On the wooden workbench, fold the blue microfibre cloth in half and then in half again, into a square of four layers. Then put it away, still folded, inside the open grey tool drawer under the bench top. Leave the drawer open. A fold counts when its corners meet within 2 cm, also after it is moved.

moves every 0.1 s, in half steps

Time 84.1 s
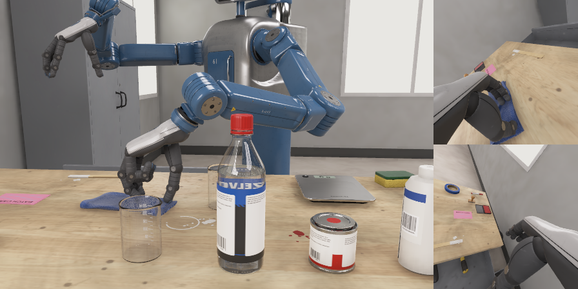C510 R378494564500600500423501436136t521485675i530648677m506649678r482650673l460647646e370470685 L461568457495600501597505475054t521472676i533397678m509397678r486443594l470444585e577522513

Lt501487498i500505499m500505499r500500496l500500496
L501496504t501483498i499507499m500507499r500500496l501500496
L501488504r500500497
L497478503500500500500t500496500i500501500m500501500
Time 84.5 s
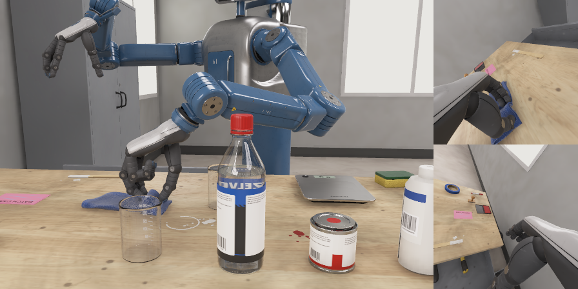C510 R378494564500600501423501436136t521485675i530648677m506649678r482650673l460647646e370470685 L461568457495600502597505475032t522457674i533403677m509404676r486443590l470444581e577522513

L491468505499500496500t500511502i501492501m500491501r500500501l500500501
L484464508498500494500t499522502i501484501m500483501r500500503l500500503
L476466510497500492500t499523501i501484500m500484501
L476476510498500494500i500490500r500500503l500500503
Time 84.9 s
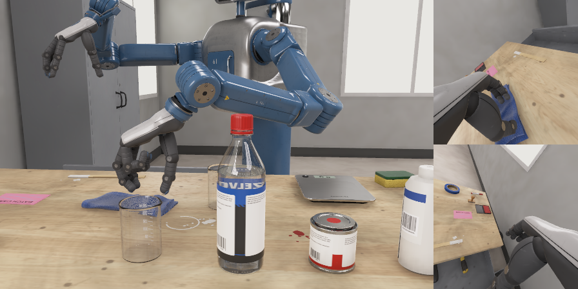C510 R378494564500600501423501436136t521485675i530648677m506649678r482650673l460647646e370470685 L458562458498600501597502475065t521475676i534389678m509389678r486443592l470444583e574520511

L480486509t500500501i500502500m500501500
L489494506t500499500i500502500m500502500
L495496504500500500500t500502500i500498500m500498500
Lt500508500i500492500m500493500
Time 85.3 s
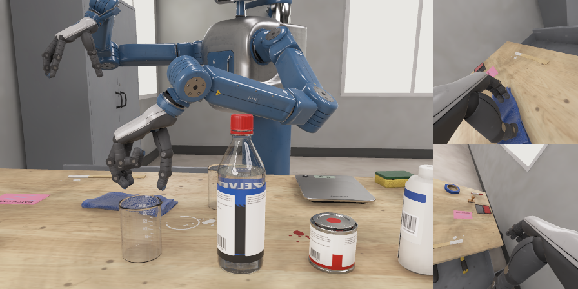C510 R378494564500600501423501436136t521485675i530648677m506649678r482650673l460647646e370470685 L456561459500600500597500475070t521479677i534388678m509388678r486443594l470444585e571519511

L501496504t500510500i500490500m500490500
Lt501511500i500489500m500489500
Lt501509500i500492500m500491500
Li500495500
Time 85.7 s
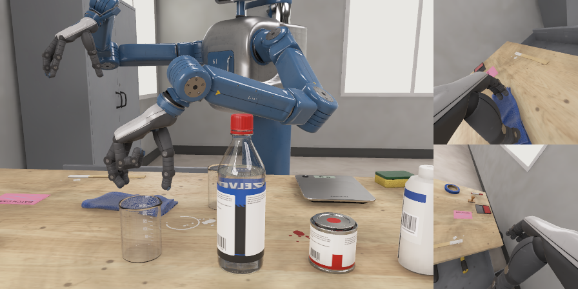C510 R378494564500600500423501436136t521485675i530648677m506649678r482650673l460647646e370470685 L456561459500600500597500475095t521492677i534375678m509375678r486443594l470444585e571519511

hold
Lt500501500
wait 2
L503496501i500501500
L518496490499504504500t500496500i500505500m500504500
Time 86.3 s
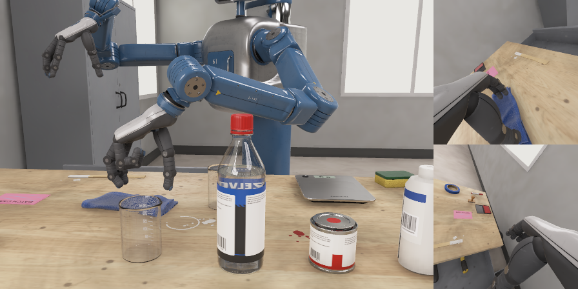C510 R378494564500600500423501436136t521485675i530648677m506649678r482650673l460647646e370470685 L456560459500600500597501475100t522494677i534374678m509373678r486443594l470444585e571519511

L535494473501506510500t500493500i500508500m500507500
L550496461505508513500t500490500i500510500m500510500
L552498461505506515500t500489500i500506500m500511500
L545502465505504515500t500491500i500505500m500505500
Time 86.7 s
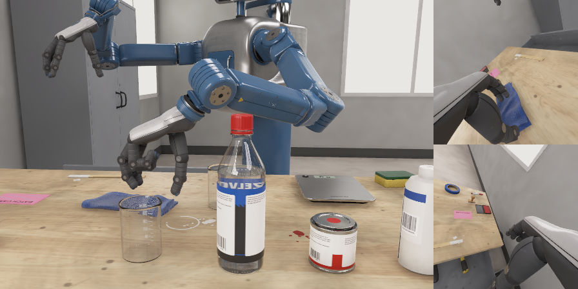C510 R378494564500600500423501436136t521485675i530648677m506649678r482650673l460647646e370470685 L465560451489599503595511470077t522483677i534384678m509385678r486443594l470444585e575519511

L537504472505502513500t500497500i500505500m500505500
L521500486t500502500i500501500m500500501
Lt500493499i499504500m500505499r500499499l501500499
Lt499500500i500501500m500501500r500499500l500501500
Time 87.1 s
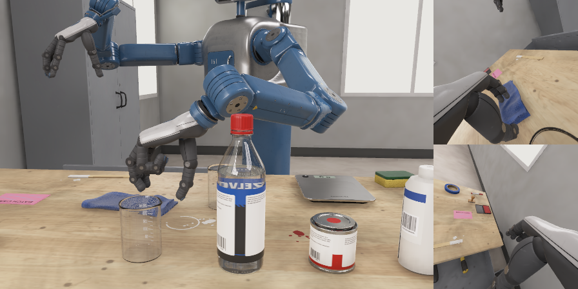C510 R378494564500600500423501436136t521485675i530648677m506649678r482650673l460647646e369470686 L468561448484599506594516470072t522481677i534387678m509387678r486443593l470444584e577520512

Lt500497500i500503500m500502500
Lt500496500i500505500m500504500
Lt500491500i500508500m500508500
Lt500489500i500510500m500510500
